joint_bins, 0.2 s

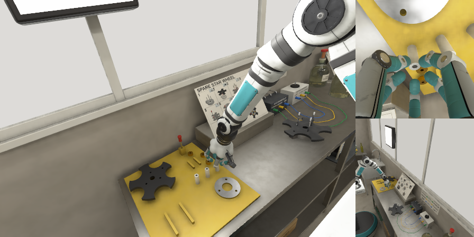R joints -2 28 121 0 12 -14, 587 20 898, 32 1 -95, 91 28 31, 32, tips 0 -24 146, 23 -7 146, 14 20 146, -14 19 147, -23 -7 147. Torso joints 701. Base. Camera 105 424 1489, 78 -39 -48, -52 -84 -16

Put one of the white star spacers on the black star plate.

128 135 127 133 122 123 53 128 128 128 128 128 128 128 128 128 128 128 128 128 128 128 128 128 128 128
